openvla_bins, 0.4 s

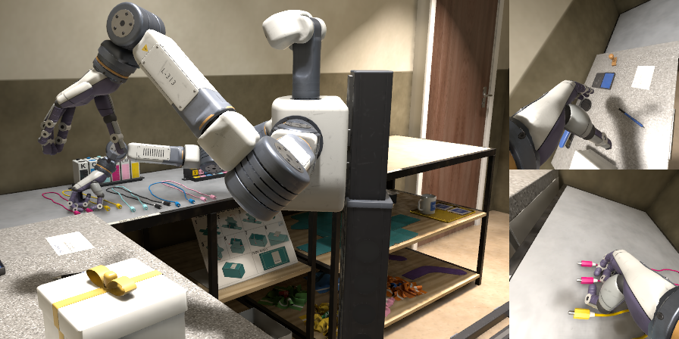R -526 138 1495, 10 99 -8, -95 7 -32, 9, tips 17 30 106, 18 64 107, 6 43 74, -10 40 67, -21 39 60. L -290 -39 829, 0 98 22, 99 2 -11, 96, tips 15 12 123, 21 -106 124, 4 -106 125, -13 -107 122, -28 -104 102. Base. Camera 458, 0 -98 -22

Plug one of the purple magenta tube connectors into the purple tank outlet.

128 130 128 128 128 128 4 128 132 128 128 123 128 128 128 128 128 128 128 128 128 128 128 128 128 128 128 128 255 128 128 128 128 128 128 128 128 128 128 128 128 128 128 128 128 128 128
